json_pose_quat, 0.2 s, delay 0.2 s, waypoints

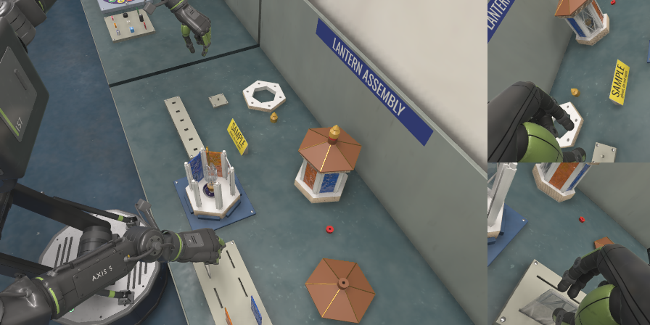R 488 -287 878, 6 2 -100, 95 31 6, 18, tips 15 30 124, 23 63 125, 7 64 125, -10 40 66, -22 39 59. L 500 339 1011, 0 0 -100, -87 50 0, 12, tips 15 -27 125, 15 -66 125, 6 -43 74, -10 -40 66, -22 -39 59. Base. Camera 547 -664 1731, 6 60 -80, 100 -10 0
{"right": {"position": [0.488, -0.287, 0.878], "rotation": [0.018, 0.586, 0.810, 0.026], "gripper": 0.018, "thumb": [0.015, 0.030, 0.124], "index": [0.023, 0.063, 0.125], "middle": [0.007, 0.064, 0.125], "ring": [-0.010, 0.040, 0.066], "little": [-0.022, 0.039, 0.059]}, "left": {"position": [0.500, 0.339, 1.011], "rotation": [0.001, -0.500, 0.866, -0.001], "gripper": 0.012, "thumb": [0.015, -0.027, 0.125], "index": [0.015, -0.066, 0.125], "middle": [0.006, -0.043, 0.074], "ring": [-0.010, -0.040, 0.066], "little": [-0.022, -0.039, 0.059]}, "base": [0.000, 0.000, 0.000]}

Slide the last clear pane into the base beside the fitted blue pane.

{"right": {"position": [0.489, -0.287, 0.879], "rotation": [0.017, 0.586, 0.810, 0.024], "gripper": 0.006, "thumb": [0.015, 0.038, 0.124], "index": [0.023, 0.056, 0.125], "middle": [0.007, 0.057, 0.125], "little": [-0.021, 0.039, 0.059]}, "left": {"position": [0.499, 0.338, 1.012], "rotation": [0.000, -0.498, 0.867, -0.004], "thumb": [0.016, -0.028, 0.125], "index": [0.015, -0.067, 0.125], "middle": [0.006, -0.043, 0.075], "little": [-0.021, -0.039, 0.058]}}
